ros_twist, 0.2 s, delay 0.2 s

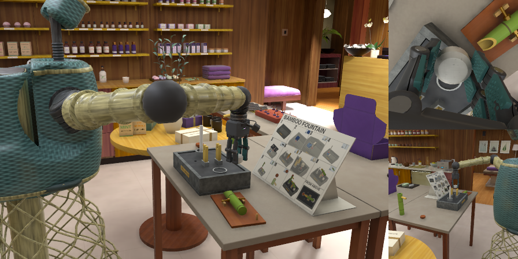R 644 -414 143, -1 0 -100, -92 -38 1, 46. Base. Camera -35 -1578 606, 38 89 -26, 92 -39 0

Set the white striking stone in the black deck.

twist: {linear: {x: -0.072, y: 0.106, z: -0.048}, angular: {x: 0.02, y: 0.01, z: -0.66}}
gripper: {position: 0.042}
cmd_vel: {linear: {x: 0.000, y: 0.000}, angular: {z: 0.00}}
